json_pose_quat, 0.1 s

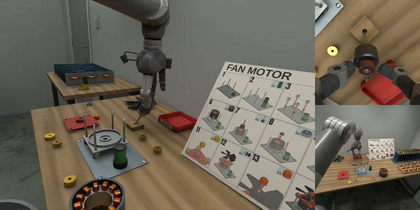R 625 -398 913, 4 7 -100, 80 59 8, 38, tips 0 -32 176, 30 125 157, 0 30 178, -30 123 159. Camera 223 -852 1111, 66 67 -33, 73 -69 5
{"arm": {"position": [0.625, -0.398, 0.913], "rotation": [0.001, 0.451, 0.892, 0.042], "gripper": 0.038, "thumb": [0.000, -0.032, 0.176], "index": [0.030, 0.125, 0.157], "middle": [0.000, 0.030, 0.178], "ring": [-0.030, 0.123, 0.159]}}

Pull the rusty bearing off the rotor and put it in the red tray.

{"arm": {"gripper": 0.029, "thumb": [0.000, -0.027, 0.176], "index": [0.030, 0.125, 0.156], "middle": [0.000, 0.025, 0.178], "ring": [-0.030, 0.125, 0.157]}}
